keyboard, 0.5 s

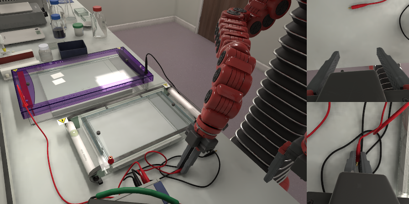R 114 571 400, -33 93 -19, -50 0 86, 9. L 304 440 251, 0 100 0, -52 0 86, 80. Camera 589, 3 63 77, 100 -5 0

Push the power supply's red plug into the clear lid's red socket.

R> r18 x9
